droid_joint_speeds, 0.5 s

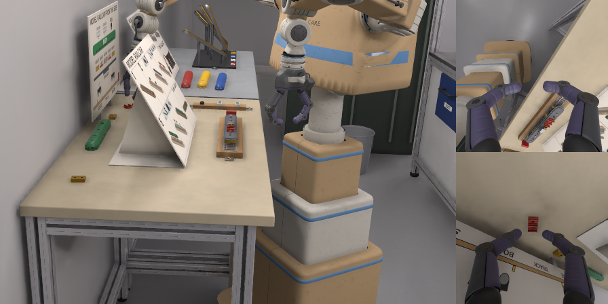R joints 104 60 -123 86 -55 3 19, 447 -471 46, 23 3 -97, -13 99 0, 35, tips 0 -26 146, 0 26 146. L joints 110 23 -108 135 -71 5 21, 268 179 107, 1 0 -100, 100 1 1, 33, tips 0 25 130, 0 -24 131. Torso joints 528. Base. Camera 1108 1350 548, -47 -82 -34, -87 48 4

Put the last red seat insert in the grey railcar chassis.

[-0.01, -0.01, 0.00, -0.01, 0.01, 0.00, 0.00, 0.72, 0.000, 0.000, 0.000, 0.000, 0.000, 0.000, 0.00, 0.00, 0.00, 0.00, 0.00, 0.00, 0.00, 0.74, 0.000, 0.000, 0.000, 0.000, 0.000, 0.000, 0.000, 0.000, 0.000, 0.000]
